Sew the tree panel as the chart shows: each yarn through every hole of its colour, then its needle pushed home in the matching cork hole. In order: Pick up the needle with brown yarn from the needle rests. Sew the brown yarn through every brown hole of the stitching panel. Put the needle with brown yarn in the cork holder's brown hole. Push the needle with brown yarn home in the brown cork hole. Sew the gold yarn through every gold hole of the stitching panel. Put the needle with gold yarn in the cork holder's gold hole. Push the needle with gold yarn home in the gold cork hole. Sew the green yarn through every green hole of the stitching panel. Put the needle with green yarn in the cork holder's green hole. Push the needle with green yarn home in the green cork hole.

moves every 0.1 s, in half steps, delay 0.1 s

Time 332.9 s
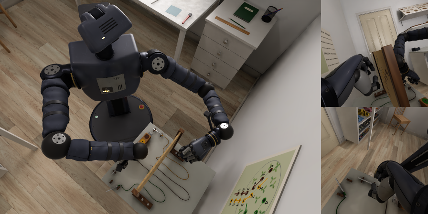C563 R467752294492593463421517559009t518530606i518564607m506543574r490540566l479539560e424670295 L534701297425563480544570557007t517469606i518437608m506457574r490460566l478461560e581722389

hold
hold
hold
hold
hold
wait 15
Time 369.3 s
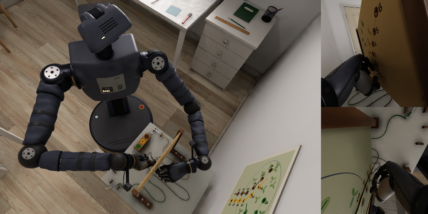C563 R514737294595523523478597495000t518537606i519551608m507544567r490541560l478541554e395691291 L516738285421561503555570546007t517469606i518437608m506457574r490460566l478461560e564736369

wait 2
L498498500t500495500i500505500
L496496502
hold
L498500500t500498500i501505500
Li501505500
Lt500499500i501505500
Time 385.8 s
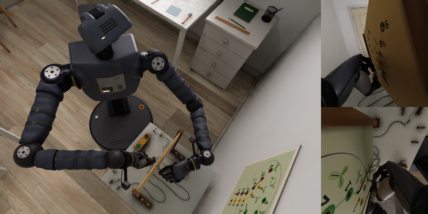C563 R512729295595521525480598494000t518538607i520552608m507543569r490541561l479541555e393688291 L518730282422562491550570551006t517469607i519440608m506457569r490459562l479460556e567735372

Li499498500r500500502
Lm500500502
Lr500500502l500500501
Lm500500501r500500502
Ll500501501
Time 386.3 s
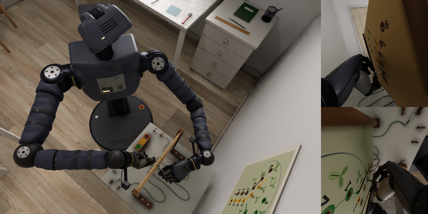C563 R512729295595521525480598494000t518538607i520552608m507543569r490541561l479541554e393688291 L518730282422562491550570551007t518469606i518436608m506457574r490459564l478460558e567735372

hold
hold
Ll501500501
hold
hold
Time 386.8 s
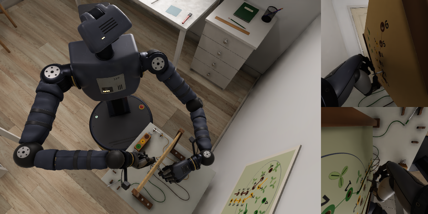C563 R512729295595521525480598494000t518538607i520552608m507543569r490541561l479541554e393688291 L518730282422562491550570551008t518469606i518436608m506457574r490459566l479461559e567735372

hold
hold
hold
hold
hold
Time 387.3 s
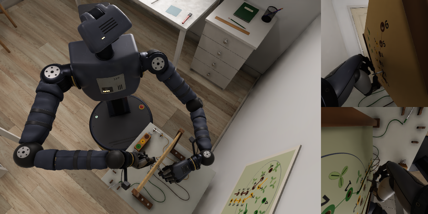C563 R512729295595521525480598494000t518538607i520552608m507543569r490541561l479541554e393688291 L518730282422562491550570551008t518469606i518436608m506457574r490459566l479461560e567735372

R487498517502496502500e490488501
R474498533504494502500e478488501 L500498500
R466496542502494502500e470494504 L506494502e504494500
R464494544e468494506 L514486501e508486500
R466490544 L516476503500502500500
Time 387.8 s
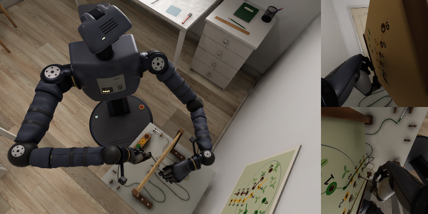C563 R507728302593522529479598495000t518538607i520552608m507543569r490541561l479541554e389686291 L519729282422562491550570551008t518469606i518436608m506457574r490459566l479461560e567735372

R472486538 L514472503500506500500
R485470519 L506466504500508502500
R500458500 L496468502500510502500
R511468487 L484488501
R515488483 L478508499
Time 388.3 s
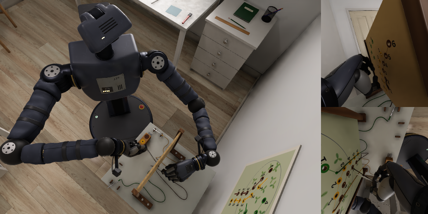C563 R503721307593522529479598494000t518538607i520552608m507543569r490541561l479541555e384682292 L521721283421561496552571548008t518469606i518436608m506457574r490459566l479461560e568731370

R511498487 L484512501
L494504500
hold
hold
R500500498
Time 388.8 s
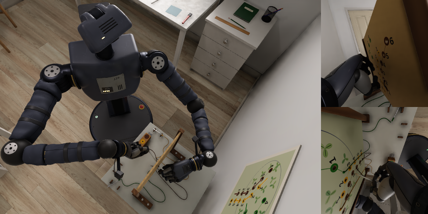C563 R504721305593522529479598494000t518538607i520552608m507543569r490541561l479541554e386682292 L518723283421562496552570548008t518469606i518436608m506457574r490459566l479461560e567732369

hold
hold
hold
L500500500
hold
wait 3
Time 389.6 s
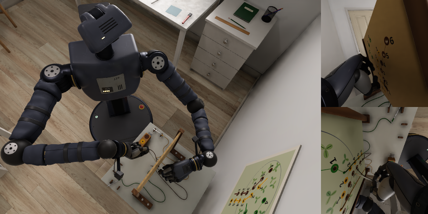C563 R504721305593522529479598494000t518538607i520552608m507543569r490541561l479541554e386682292 L518723283421561496552570548008t518469606i518436608m506457574r490459566l479461560e567732369

hold
hold
hold
hold
hold
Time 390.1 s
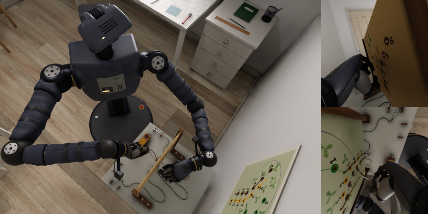C563 R504721305593522529479598494000t518538607i520552608m507543569r490541561l479541554e386682292 L518723283421561496552570548008t518469606i518436608m506457574r490459566l479461560e567732369

R504498500 L498500500500502500500
R506496498 L498500500502504500500
R508498494 L498500500502504500500
R509500489
R509502487
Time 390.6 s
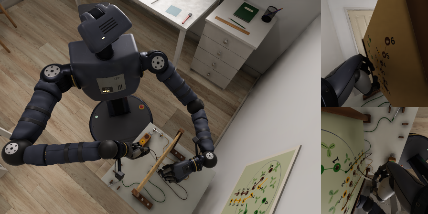C563 R506720304593522529479598494000t518538607i520552608m507543569r490541561l479541555e387682291 L518723283421561498553570547008t518469606i518436608m506457574r490459566l479461560e567731368

R511502485
R515502479
R519502473
R520502471
R521502473
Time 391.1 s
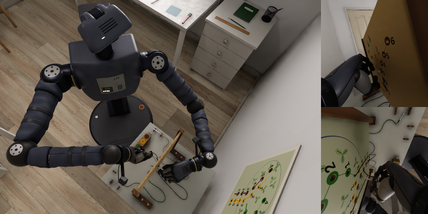C563 R509721299593522529479598495000t518538607i520552608m507543569r490541561l479541555e391683291 L518723283421562498554570547008t518469606i518436608m506457574r490459566l479461560e567731368

R513502483500500500500
hold
hold
hold
hold
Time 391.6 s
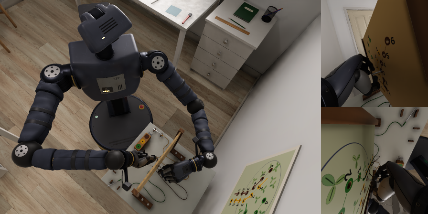C563 R512721295593522529479598495000t518538607i520552608m507543569r490541561l479541555e394684291 L518723283421562498554570547008t518469606i518436608m506457574r490459566l479461560e567731368

hold
hold
hold
hold
hold
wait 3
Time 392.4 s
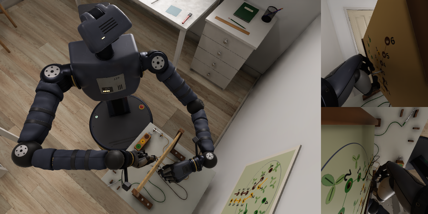C563 R512721295593522529479598495000t518538607i520552608m507543569r490541561l479541555e394684291 L518723283421562498554570547008t518469606i518436608m506457574r490459566l479461560e567731368

hold
L500498502t500496500i500505499
L498498502t500495500
Lt500496500i501505500
Li501505500
Lt500499500i501505500
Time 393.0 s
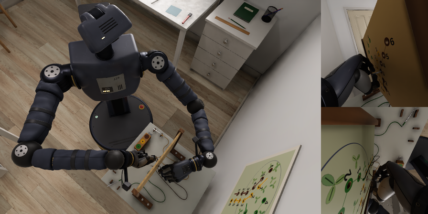C563 R512721295593522529479598495000t518538607i520552608m507543569r490541561l479541554e394684291 L517723283421562498554570547001t518465606i518441608m507457574r490459566l479461560e567731368

Lt500499500i500505500
Lt500498500i500505500
L500498500t500497500
Lt500497500
Lt500500499i500501499
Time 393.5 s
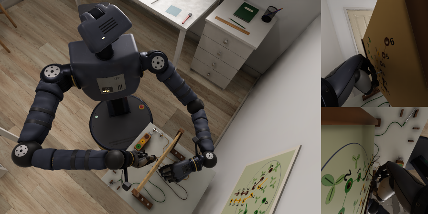C563 R512721295593522529479598495000t518538607i520552608m507543569r490541561l479541555e394684291 L517723283421562498554570547000t518463607i519447608m507457574r490459566l479461560e567731368

Lt500498498i501504497m500500498r500500498l500500498
Lm500500497r500500497
Lt500497499i501504498m500500497l500500497
Lm500500497r500500497
Lm500500497r500500497l500500498
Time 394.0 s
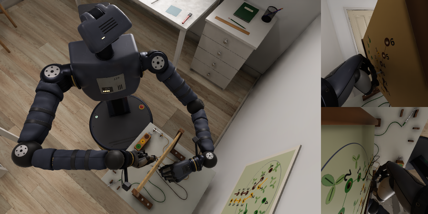C563 R512721295593522529479598495000t518538607i520552608m507543569r490541561l479541555e394684291 L517723283421562498554570547000t518462606i519448608m507457571r490459563l479461558e567731368

Lt500496498m500500497l500500498
Lm500500497r500500497l501499498
Lm500500497l501499498
Lr499499498l500499498
hold
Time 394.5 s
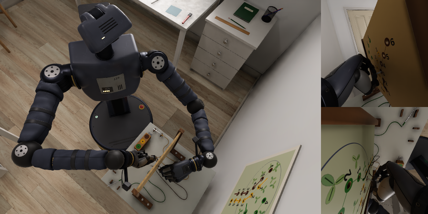C563 R512721295593522529479598495000t518538607i520552608m507543569r490541561l479541554e394684291 L517723283421562498554570547000t518462606i519448608m507456567r491459559l479460554e567731368

Lm500499498r499499499l500499498
hold
Rt500501499i500498499
Rt500499500i500499500
Rt500498500i500502500
Rt500497500i500503500
Rt500496500i500505500
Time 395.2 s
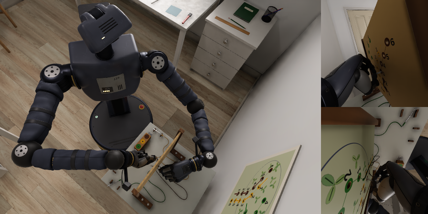C563 R512721295593522529479598495000t518537607i519552608m507543569r490541561l479541555e394684291 L517723283421562498554570547000t518462606i519448608m507455564r490458558l479459552e567731368

Rt500492501i499510500m500500502r500500502l500500502 L500500500
Rt500496500m500500504r500499503
Rm500500504r500499504l500500503
Ri499502499m499500503r500500502
Rm499500502r500500502
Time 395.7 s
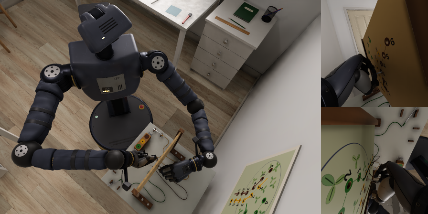C563 R512721295593522529479598495007t518530607i519563608m507543572r491540564l479540557e394684291 L518723283421562498554570547000t518462606i519448608m507455564r490458558l479459552e567731368

Ri499500500l500499501
hold
Rl500499501 L502500498
L506500496498496500500
Rl500500501 L513498489496490498500
L525498479494484494500
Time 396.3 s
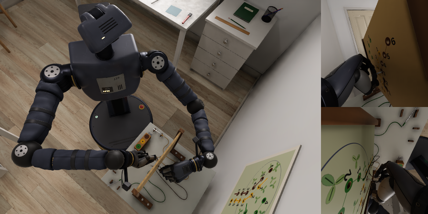C563 R512721295593522529479598495007t518531607i518563608m506543574r491540565l479539559e394684291 L518723282421561497553570547000t518462606i519448608m507455564r490458558l479459552e567731368

R494496498 L536498470492480492500
R482494493 L544498466494480494500
R480488495 L544496470496484496500e510484497
R490478507500502500500 L541490478496486498500
R503470514498504498500 L534478494
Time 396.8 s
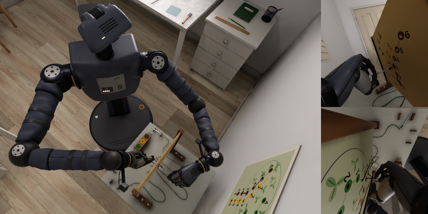C563 R509720294593522529479598495008t518531607i518563608m506543574r491540566l478540559e391684291 L528722274426564482549570552000t518462606i519448608m507455564r490458558l479459552e569729369

R513466517496504498500e506468502 L523466513
R521476517498502498500 L505466522500502500500e515488513
R529490513 L489480523502506500500e507492512
R526502509 L483492515
hold
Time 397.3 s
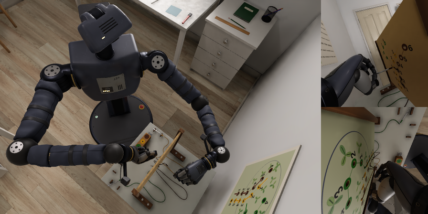C563 R513713298594521526480598493008t518531607i518563608m506543574r491540566l478540559e394677291 L532716277426565480548571552000t518462606i519448608m507455564r490458558l479459552e572726371

hold
L500500502500502500500
hold
hold
hold
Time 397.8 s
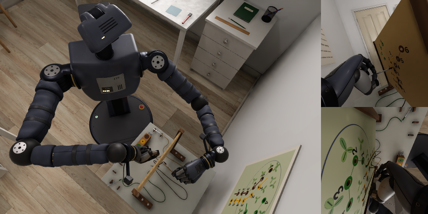C563 R515714299594521526480598494008t518531607i518563608m506543574r491540566l478540559e396678291 L531716278426565481549571551000t518462606i519448608m507455564r490458558l479459552e572727371

hold
hold
hold
hold
hold
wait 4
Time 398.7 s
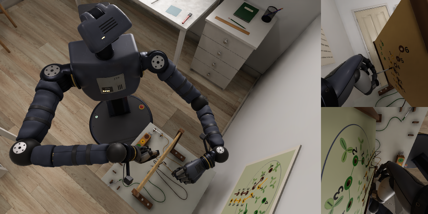C563 R515714299594521526480598494008t518531607i518563608m506543574r491540566l478540559e396678291 L531716278426565481549571551000t518462606i519448608m507455564r490458558l479459552e572727371

hold
hold
hold
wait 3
Lt501496498r500499499
hold
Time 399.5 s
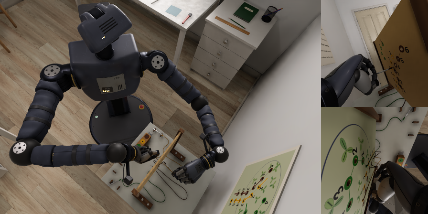C563 R515714299594521526480598494008t518531607i518563608m506543574r491540566l478540559e396678291 L531716278426565481549571551000t518462606i519448608m507455564r490458558l479459552e572727371

hold
hold
hold
L494498502502498502500
L490498505504496504500
L488498507504498504500
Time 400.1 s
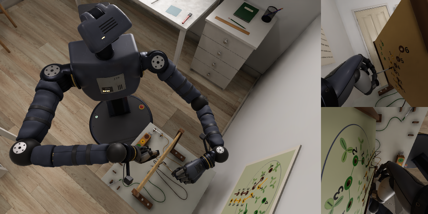C563 R515714299594521526480598494008t518531607i518563608m506543574r491540566l478540559e396678291 L530716278426564481548571552000t518462606i519448608m507455564r490458557l479458552e572727371

L488500509502502502500
L488500509500504502500
L488500509500504502500
hold
L496500502
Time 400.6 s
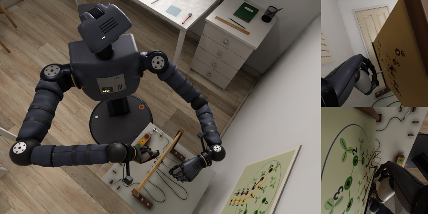C563 R515714299594521526480598494008t518531607i518563608m506543574r491540566l478540559e396678291 L527715280424563483547571553000t518462606i519448608m507455564r490458557l479458552e572728373

hold
hold
hold
hold
hold
hold
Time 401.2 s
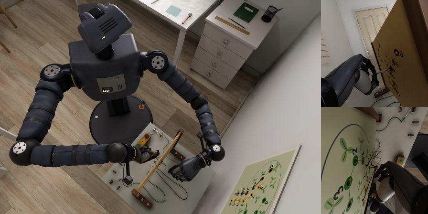C563 R515714299594521526480598494008t518531607i518563608m506543574r491540566l478540559e396678291 L527715280424563484547571553000t518462606i519448608m507455564r490458557l479458552e572728373

hold
hold
hold
hold
hold
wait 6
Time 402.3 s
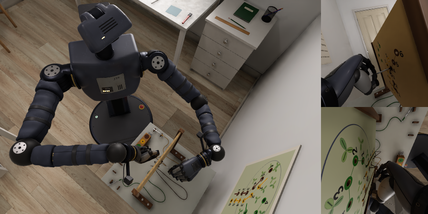C563 R515714299594521526480598494008t518531607i518563608m506543574r491540566l478540559e396678291 L527715280424563484547571553000t518462606i519448608m507455564r490458557l479458552e572728373

R500498500500502500500 L489498511502506500500
R502496502500504500500 L477498523502510500500
L471498528502512500500
L473500525500512500500
L483500515
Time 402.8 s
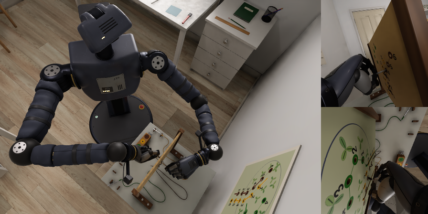C563 R515714299595521525480598494008t518531607i518563608m506543574r491540566l478540559e396677291 L523715284423563489550570551000t518462606i519448608m507455564r490458557l479458552e572729373

hold
hold
hold
hold
hold
hold
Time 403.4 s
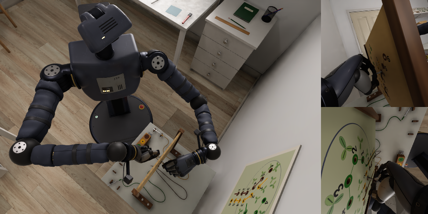C563 R515714299595521525480598494008t518531607i518563608m506543574r491540566l478540559e396677291 L521715286423563491552570549000t518462606i519448608m507455564r490458557l479458552e571729374

hold
hold
hold
hold
hold
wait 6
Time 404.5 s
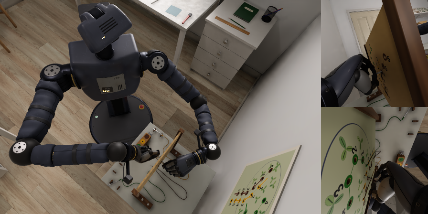C563 R515714299595521525480598494008t518531607i518563608m506543574r491540566l478540559e396677291 L521715286423563491552570549000t518462606i519448608m507455564r490458557l479458552e571729374

hold
R498502500t500504500i501496500
R498504500t500505500i501495500
Ri501494500
Ri500494500
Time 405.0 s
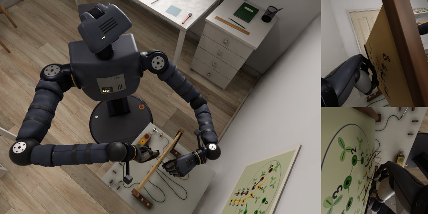C563 R515714299595521525480598494003t518533607i518560608m506543574r491540566l478540559e396677291 L521715286423563491552570549000t518462606i519448608m507455564r490458557l479458552e571729374

R500500500i500494500
Rt500501500i501494500
Rt500502500i501495499
Rt500503500
Rt500500499
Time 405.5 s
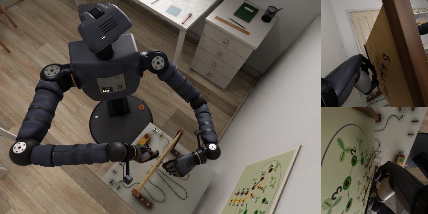C563 R515714299595521525480598494000t518536607i519552609m506543574r491540566l478540559e396677291 L521715286423563491552570549000t518462606i519448608m507455564r490458557l479458552e571729374

Rt500503498i500496498m500500499r499501499l501500499
Rt500502498m500500497r500500498l501500498
Rr500500497l500500497
Rm500500497r500500497
Rl500500498
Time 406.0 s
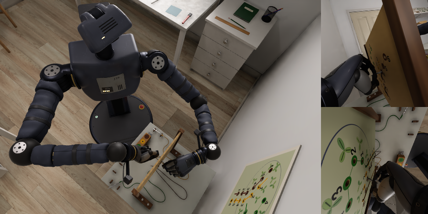C563 R515714299595521525480598494000t518537606i519551608m506543571r490540564l479540558e396677291 L521715286423563491552570549000t518462606i519448608m507455564r490458557l479458552e571729374

Rm500501498r500501498
hold
hold
hold
hold
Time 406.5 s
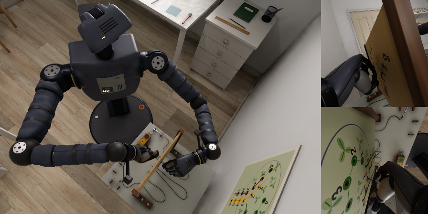C563 R515714299595521525480598494000t518536606i519551608m506544569r490541561l479540556e396677291 L521715286423563491552570549000t518462606i519448608m507455564r490458557l479458552e571729374

hold
Lt502497498
Lt501498499i500502499
Lt500501500i500499500
Lt500502500i500498500
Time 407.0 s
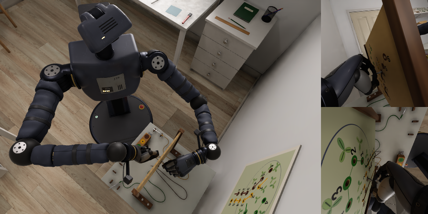C563 R515714299595521525480598494000t518536606i519551608m506544569r490541561l479540556e396677291 L521715286423563491552570549000t518462606i519448608m507455564r490458557l479458552e571729374

R500500500 Lt500503500i500497500
Lt499506500i499492500m500500502r500501501l500501501
Lt500506501i499490500m500501505r500502503l500502503
Lt500504500m500500506r500503504l501503503
Lt500501500i499496500m500500506r500501506l501501505
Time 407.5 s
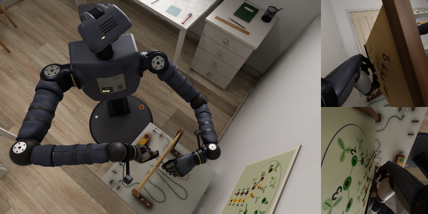C563 R515714299595521525480598494000t518536606i519551608m506544569r490541561l479540556e396677291 L520715286423563491552570549005t518468606i519440608m507456566r490459558l478460553e571729374

Lm500500505
hold
Lr500500502l500500502
Lm499500501r500500502l500500502
R496500502i501497498m500500499l500501499
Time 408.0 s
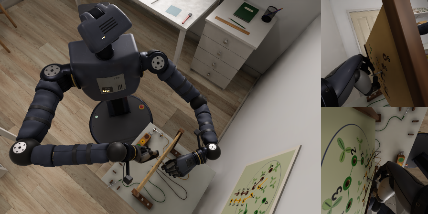C563 R515714299595521525480598494000t518536606i519551608m506544569r490541561l479540556e396677291 L520715286423563491552570549008t518469606i518436608m507456573r490460564l479461558e571729374

R492500508498498500500 Lm500500501
R483500519498494498500t500503499r499501499
R472500532498492496500m500500499
R464494538496492494500i500496498
R462486540493492490500r500500499l501500499
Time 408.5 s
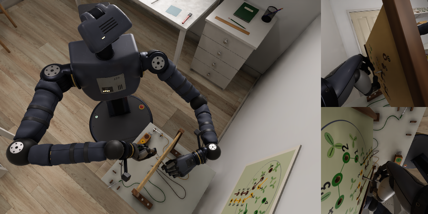C563 R512715302594520528481598492000t518537606i520551608m506544568r490542560l478541555e392678291 L521715286423563491551570549008t518469606i518436608m506456574r490460566l479461560e571729374

R464474532491492482500t500504498m500500499 L500498502
R467462518486490471500i501496497m500500499r500500499 L502496502500498500500
R470452508482486463500t500505498i501495497m500500498r500501498l500500499 L510488503494488496500
R470446502480486461500 L520476507485474491500
R472442499480486461500l500500499 L525474511481464487500e533488562
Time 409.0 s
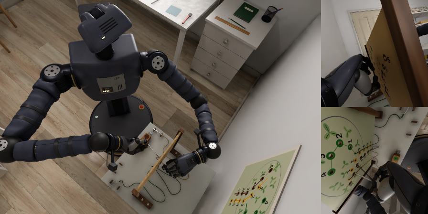C563 R502706309594504535503598481000t518537607i519551608m506544566r490542559l479541554e377681294 L522714286424563487550571550008t518469606i518436608m507456574r490460566l479461560e572729375

R472440499480486461500 L521482511479462487500e530488569
R474438495480486461500 L519490513479464489500
R474436491480486461500 L519494519480468491500
R474436491480486461500 L517494519486478495500
R474434491480486463500 L509496512
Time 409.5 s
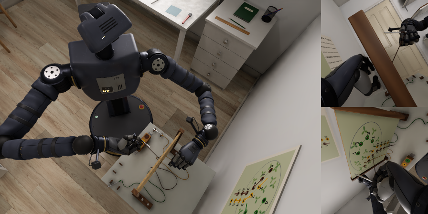C563 R495689309585479548540585466000t518537607i519551609m506544565r490542558l478541553e365690298 L528710288441566453542575552008t518469606i518436608m507456574r490460566l479461560e579727394

R474432491480486461500 L502498502498498500500
R472432491482484461500
R468434498482486461500 L500500500
R464434504482488463500
R457432512487490473500
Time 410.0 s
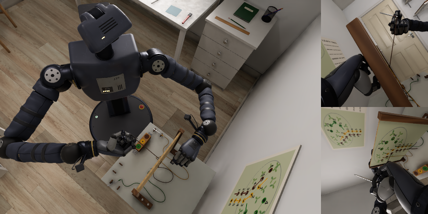C563 R486670307567462563570559460000t517537607i519551609m506544565r490542558l478541553e364705302 L529709289443564449540576551008t518469606i518436608m507456574r490460566l479461560e579727397

R449430519
R445428525
R443426527
R457446520
R480476509
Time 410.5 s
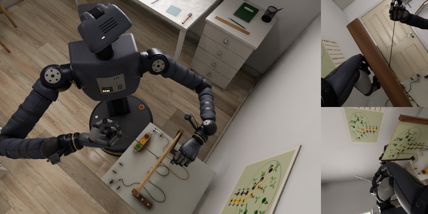C563 R473651312560458568578548460000t517537607i519551609m506544565r490542558l478541553e358703304 L529709290443564449540576551008t518469606i518436608m507456574r490460566l479461560e579727397

hold
hold
R502500500
hold
hold
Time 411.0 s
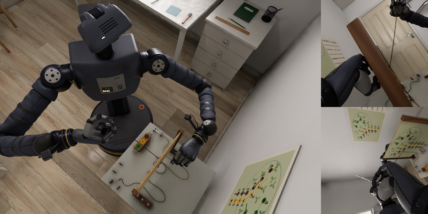C563 R470648313560458568579548461000t517537607i519551609m506544565r490542558l478541553e357702305 L529709290443564449540576551008t518469606i518436608m507456574r490460566l479461560e579727397

hold
hold
hold
hold
hold
